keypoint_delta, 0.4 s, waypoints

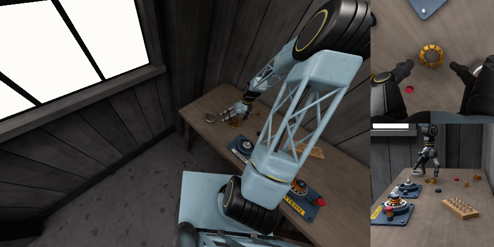R 401 755 590, 0 100 -1, -100 0 0, 89, tips 0 -57 176, 30 124 158, 0 55 178, -30 125 157. Base. Camera 1689, 0 81 58, 100 0 0

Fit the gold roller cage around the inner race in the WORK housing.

R503540501496499502505500500t500500500i500501499m500500500r500499500 B500500500
